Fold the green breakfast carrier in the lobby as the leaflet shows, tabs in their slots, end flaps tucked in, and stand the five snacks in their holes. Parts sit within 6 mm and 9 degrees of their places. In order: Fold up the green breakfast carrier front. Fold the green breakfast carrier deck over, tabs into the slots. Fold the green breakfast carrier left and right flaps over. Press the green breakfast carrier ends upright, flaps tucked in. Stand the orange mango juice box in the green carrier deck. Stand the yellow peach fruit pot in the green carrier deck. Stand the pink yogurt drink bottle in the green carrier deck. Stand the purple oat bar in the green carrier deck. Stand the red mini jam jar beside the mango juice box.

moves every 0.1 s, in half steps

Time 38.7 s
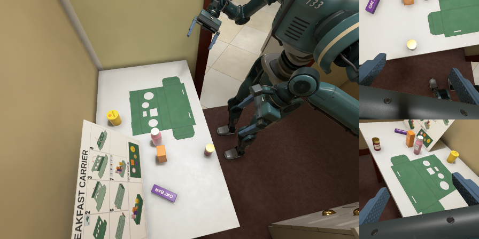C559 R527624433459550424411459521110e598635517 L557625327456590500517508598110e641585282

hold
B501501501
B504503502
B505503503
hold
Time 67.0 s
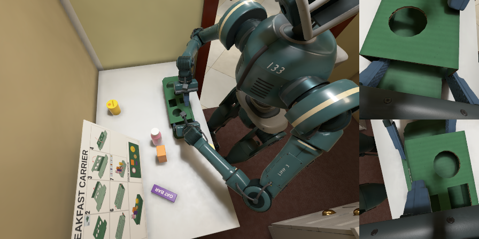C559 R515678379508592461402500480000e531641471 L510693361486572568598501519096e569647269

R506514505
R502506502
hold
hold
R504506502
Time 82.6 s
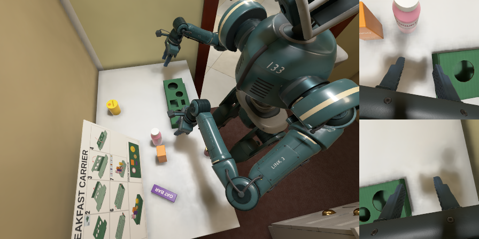C559 R482661443460591493481499598050e564649472 L499672341460591509516497599055e549625267

R497476510e494484517 L481482470504536502500
L481484470504538502500
L481484470502538504500
L481484470504538504500
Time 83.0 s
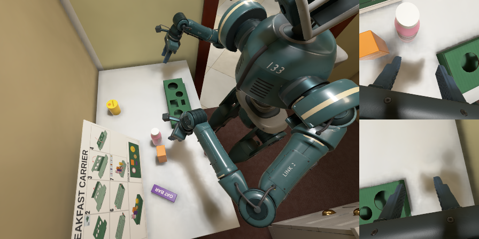C559 R481658445458591493481499598050e563647474 L496668336462590520539496592062e554620258

L481484470504538504500
R500500500 L481486468504538504500
L481488468504538504500e517476478
L481488468504538504500
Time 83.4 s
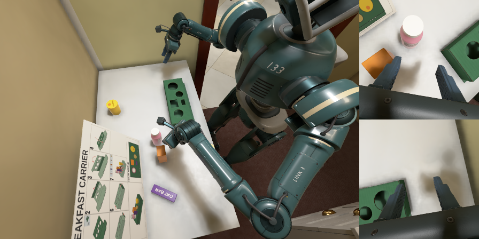C559 R481658445459591493481499598050e563647474 L492665329467588534565495576062e558615253

L481488468501538506500
L481490468502538504500
L482492466504538504500
L482494466504538504500
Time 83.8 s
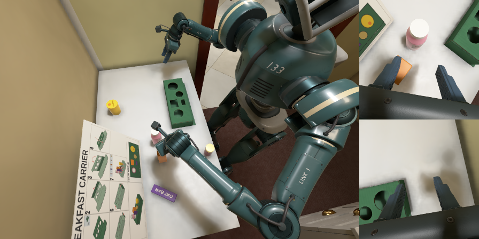C559 R481658445459591493481499598050e563647474 L488663322475587543584496555062e560613251

L484496466504538504500
L483498468504538504500
L485508470503538506500
L488516477501536506500
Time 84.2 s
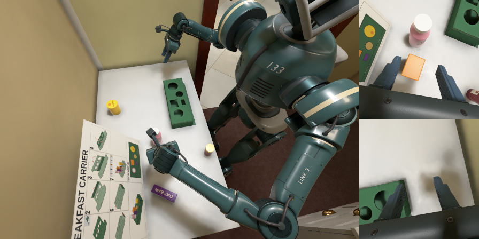C559 R481658445459591493481499598050e563647474 L484663315486585551595498530062e559614252

L494514485502522502500
hold
hold
L500500500
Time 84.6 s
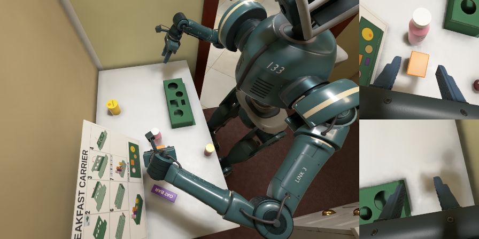C559 R481658445459591493481499598050e563647474 L484664313490584553598499520062e558615253

L500504500498500502500
L500520500498502502500
L500538502496504502500
L499546508
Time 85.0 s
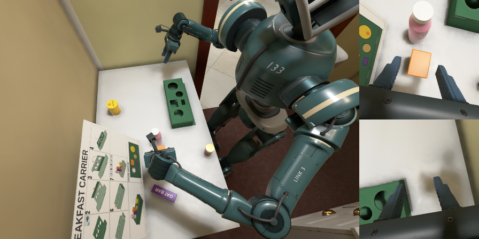C559 R481658445459591493481499598050e563647474 L484670313490585551598500519062e557616254

L499546512
L497544512
L497542510
L499526508
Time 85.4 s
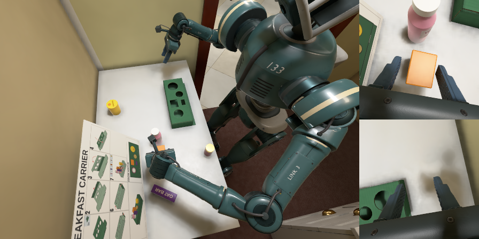C559 R481658445459591493481499598050e563647474 L483678315490585551598500518062e556620256

hold
hold
hold
L500500500500500500466
hold
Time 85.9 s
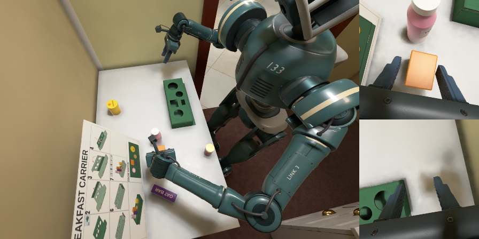C559 R481658445459591493481499598050e563647474 L483679316490585551598500518060e556621257

hold
hold
hold
hold
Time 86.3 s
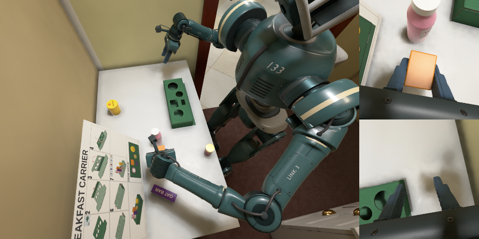C559 R481658445459591493481499598050e563647474 L483679316490585551598500518037e556621257

L500496500
L507474507
L518448520
L539442545
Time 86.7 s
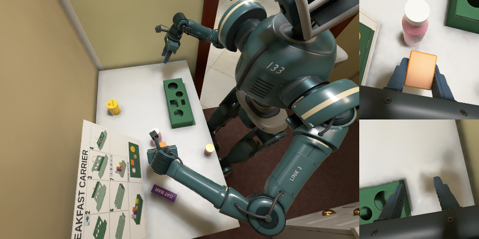C559 R481658445459591493481499598050e563647474 L486672319490585551598501519037e557619255

L559452567
L570464580e505486490
L569468582e498488496
L567472586e489492505
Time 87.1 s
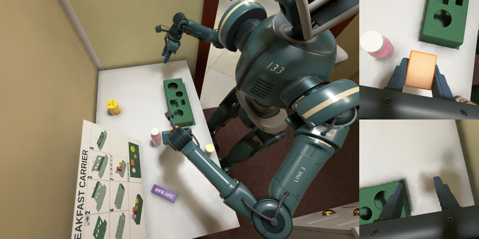C559 R481658445459591493481499598050e563647474 L500665335489585551598501519037e558616253

L565474590
L556474595
L550476598
L535476602500498498500
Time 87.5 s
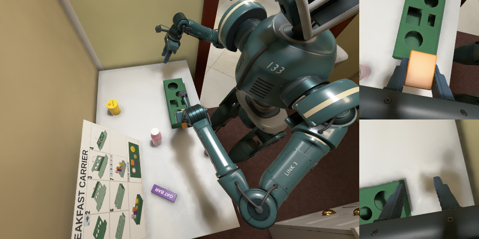C559 R481658445459591493481499598050e563647474 L511660355489585551598501519037e552616258

L519476605
L491480604
L465486601
L440494588502500500500
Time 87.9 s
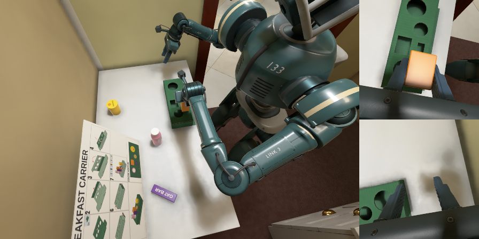C559 R481658445459591493481499598050e563647474 L508656377490586551598500519037e538616276

L426504572
L434522547
L455536527
L477528510
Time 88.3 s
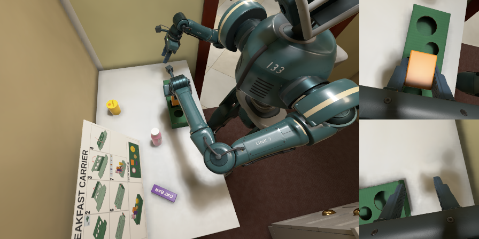C559 R481658445459591493481499598050e563647474 L497660386490585551598500519037e533617289

L490512501
hold
hold
L500508500
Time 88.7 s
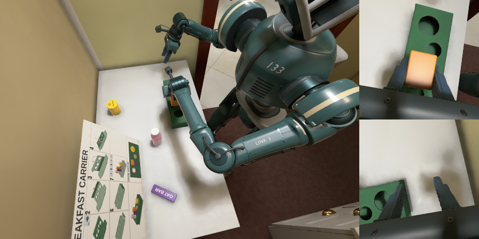C559 R481658445459591493481499598050e563647474 L496662387490585551598500520037e533618290

L500516502
L500520504
L500516502
L500510500
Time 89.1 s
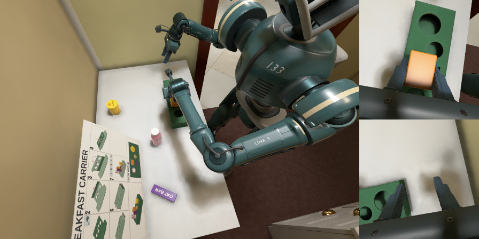C559 R481658445459591493481499598050e563647474 L496666387490585551598500519037e533620291

hold
hold
hold
L500518500
L500536500
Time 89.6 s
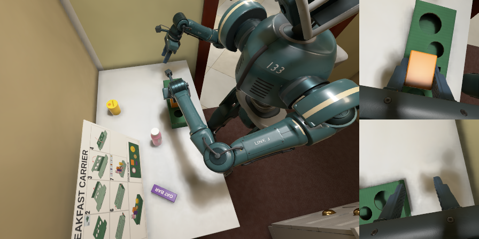C559 R481658445459591493481499598050e563647474 L496667387490585551598500520037e534621291

L500544500
L500540498
L502534498
L500522498
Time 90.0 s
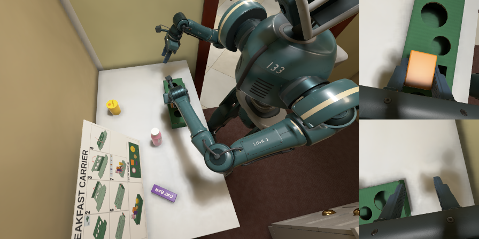C559 R481658445459591493481499598050e563647474 L496676387490585551598500519037e535625292

L500510500
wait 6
L500498500
hold
hold
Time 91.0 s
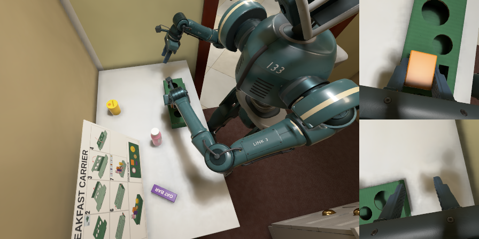C559 R481658445459591493481499598050e563647474 L496678387490585551598500520037e536625292

R483484494498494500533 L500500502500500500514
R466472482498486500500 L500494500
R461480449500482502500 L501472492
R467496418500480502500 L502446480498498500500
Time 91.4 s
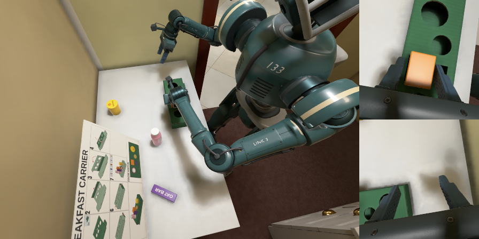C559 R476655440459591489473500596072e555644476 L496675387490585551598500520051e535624291

R468502402498476502500 L507432458498494498500
R464506406498474502500 L511434439498490498500
R447508414498474502500e422492481 L511446419496486498500
R432512424498476502500e419496469 L514460407496484498500
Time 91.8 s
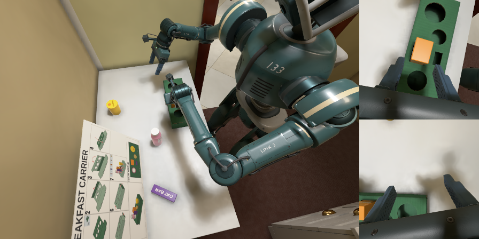C559 R468656421461590481457500590083e539641475 L498662375487586549596500526051e537617280

R421514433498476502500e420500459 L515470401496484498500
R419514435498476502500e425502452 L515476399496484498500
R418514437498476504500e430504444 L515480397496484498500
R418514437498476504500e434504438 L515482397496484498500
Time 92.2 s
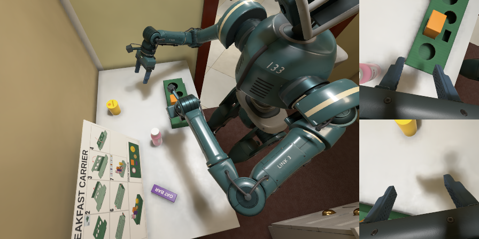C559 R453659409464590475444501583083e523641465 L500657356483587546593500537051e546613263

R416516439498476502500e437502435 L515484397496484498500
R416516439498476502500e439498431 L513486397496484498500
R416518439498476504500e441492429 L513490397496484498500
R418520441498476504500e446486428 L515492397496484498500
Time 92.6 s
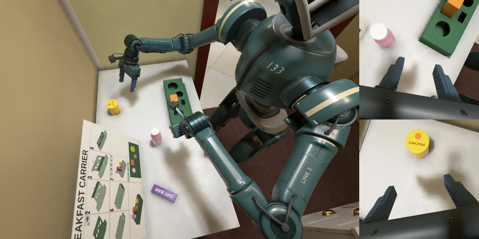C559 R434663395469589468429501571083e510640451 L504653332478589541587500549051e561609249

R420524443498476504500e448482424 L516496395496484498500
R425526446498478502500 L515500397496484498500
R439532455498480502500 L515506399498484498500
R455532467498484502500 L515512403498484500500
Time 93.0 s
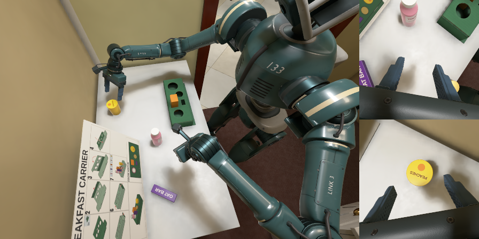C559 R418668385474589462419501558083e499635436 L507653310475590536581499559051e577606240

R478522481 L510524423496486500500
L508532447496490498500
R498502500500500502500 L503524472498494498500
L501508490
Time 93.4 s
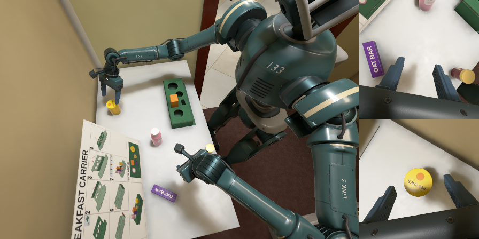C559 R415671383475588461417501555083e498634433 L509658298473591532576500565051e586606237

hold
hold
R503522494
R503542488502500500500
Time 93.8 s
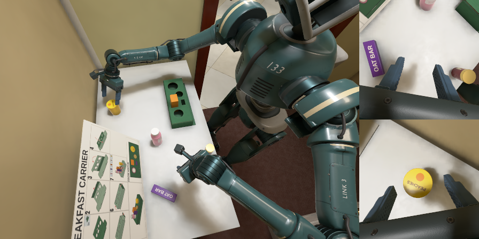C559 R415674382474588461417500555083e498634433 L509658297473591532576500565051e586606237

R502554486502500500500
R495546487
R497530494
hold
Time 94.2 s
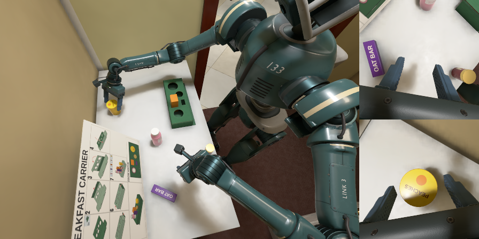C559 R415682380474588461417500555083e498636430 L509658297473591532576500565051e586606237

hold
hold
R500500500500500500466
hold
hold
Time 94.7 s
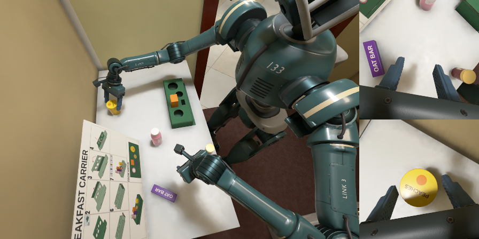C559 R415682380474588461417500555072e499636430 L509658297473591532576500565051e586606237

hold
hold
hold
R500494500
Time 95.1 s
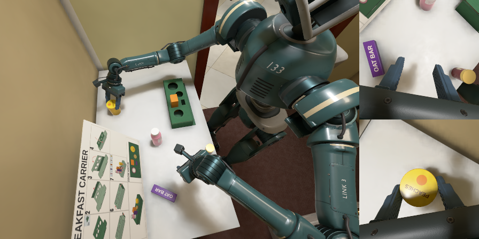C559 R415682380474588461417500555058e499636430 L509658297473591532576500565051e586606237

R502468500
R504434502500498500500
R513406509e496486522
R526398517500496500500
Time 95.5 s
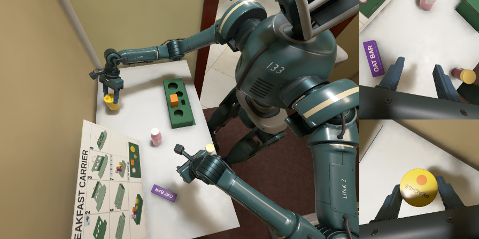C559 R417668382474588461416500555058e498634432 L509658297473591532576500565051e586606237

R544402525500496500500
R559410533500494500500
R576426539
R586440542498496500500e533510564
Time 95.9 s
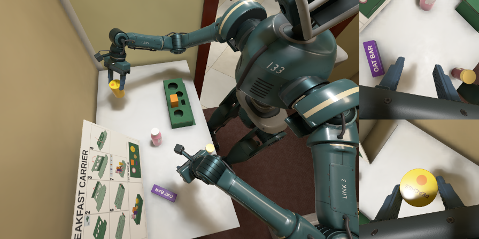C559 R430650388475588460415499552058e500633444 L509658297473591532576500565051e586606237

R594454542498494500500e541514565
R598464545500494498500
R602474545500496498500
R604482546500496498500
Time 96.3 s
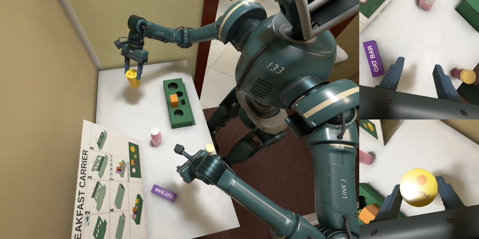C559 R451643397476588459413499549058e510635458 L509658297473591532576500565051e586606237

R606490546500496498500e567506568
R606498546500496500500e576508563
R606508544500494500500e586512558 Le500492500
R602518545e595518547
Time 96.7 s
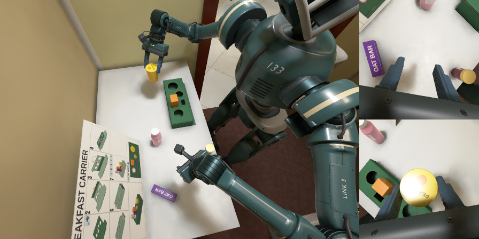C559 R470643405477588458411499547058e526637472 L509658297473591532576500565051e586606237

R583540551500496498500e605530530
R567562554500496498500e613540512
R558576543500496498500e613542498
R556580524502496498500
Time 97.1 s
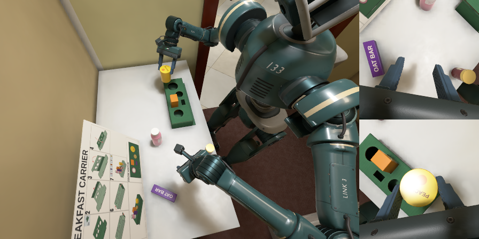C559 R487656415479588457410500543058e549644475 L509658297473591532576500565051e586606237

R549570507
R541552496500498500500
R525528495
hold
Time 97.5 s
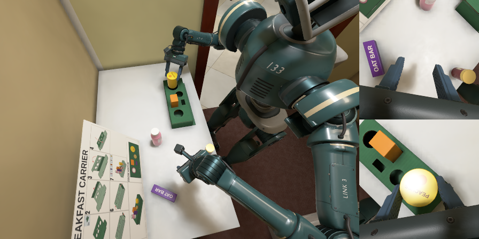C559 R494665415480588457409500542058e563648473 L509658297473591532576500565051e586606237

hold
hold
R502508502
R502516504502498500500
R502520504
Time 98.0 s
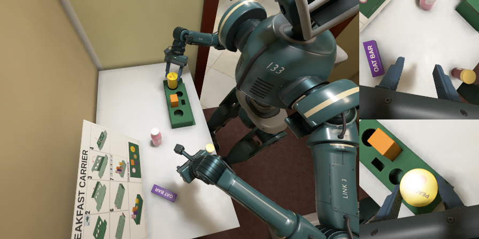C559 R494667415481588457409500541058e565648473 L509658297473591532576500565051e586606237

R500516504500500500500
R500510502
hold
hold
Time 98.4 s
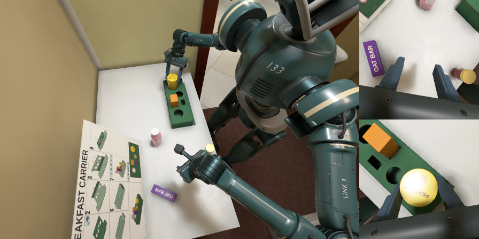C559 R494669416481588457409500541058e566648473 L509658297473591532576500565051e586606237

hold
R500516500
R500534500
R502544500
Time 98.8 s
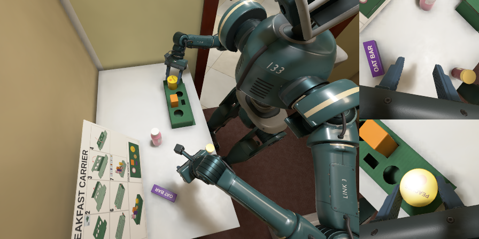C559 R494674416481588457409500541058e567649472 L509658297473591532576500565051e586606237

R500542500
R500534500
R500524500
hold
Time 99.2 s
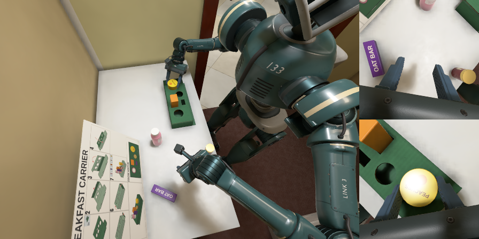C559 R494680416481588457409500541058e570650471 L509658297473591532576500565051e586606237

hold
hold
R500500500500500500515 L488486515500494500521
R500496502 L474474531500488500500
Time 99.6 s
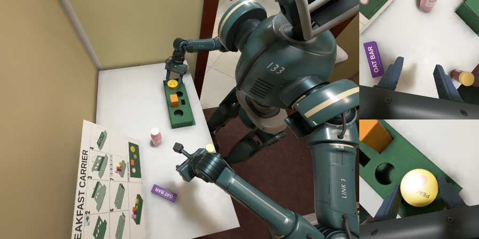C559 R494680416481588457409500541061e571650471 L508657298472591532575500566053e585605237

R499478508500502500500 L458474552500484502500
R496458518500504498500e491496505 L447482565500480502500
R484446536502514498500 L440492572500478500500
R470444553502524498500 L440498574500478500500
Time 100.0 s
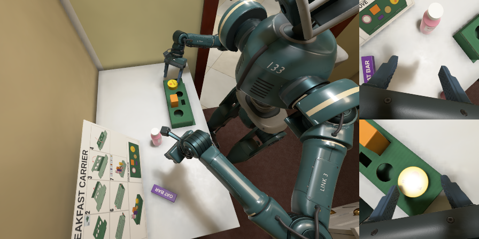C559 R493673420479589459411500546073e569649472 L498653311468590528565500576072e569606243

R469444563502530498500 L442504574500480502500
R475442566502532496500 L442508572500480502500
R474446568502532496500 L442514570500480502500
R473456567502532498500 L446518567500480500500
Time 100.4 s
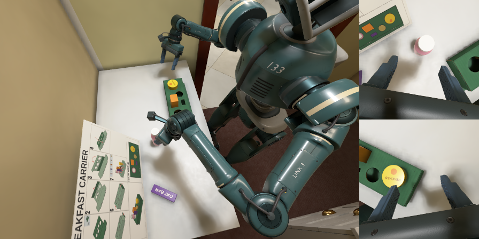C559 R486660435471590467425501567073e565646475 L484655328463590522551501586072e552609255

R473478561504526498500 L458526554502482500500
R477496548504520498500 L470530537502486502500
R485502527502512500500 L486522517500492502500
L495508506
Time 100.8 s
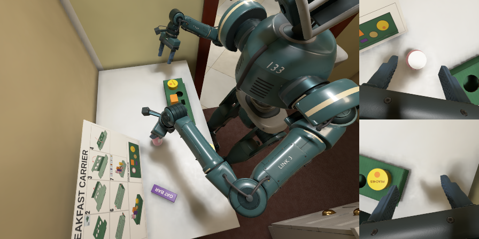C559 R482658443468591472435500576073e563644476 L478660335461590519544500590072e545613264

L500500500
hold
hold
hold
L498518496
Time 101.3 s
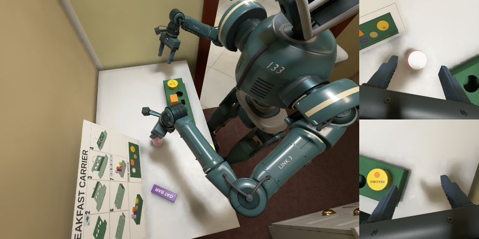C559 R482658443468591473434500576073e563645476 L478660335460590519544501590072e545613264

L497538494502500500500
L492548497
L492548503
L489548505e497514512
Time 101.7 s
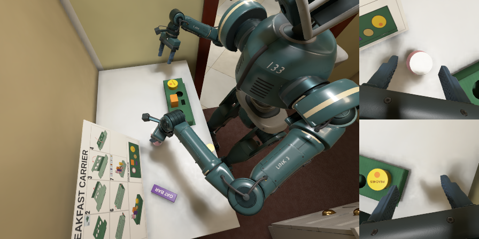C559 R482658443468591473434500576073e563645476 L477669334461590520544500590072e546617265

L491548505
L490544503
L491540505
L496526504
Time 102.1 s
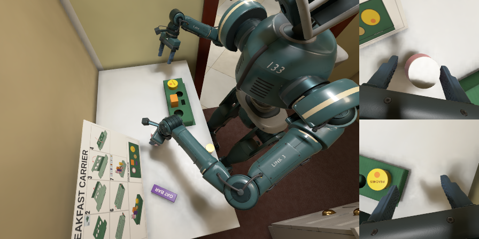C559 R482658443468591473434500576073e563645476 L475679335461590519544500590072e546620268

hold
hold
hold
L500500498500500500466
hold
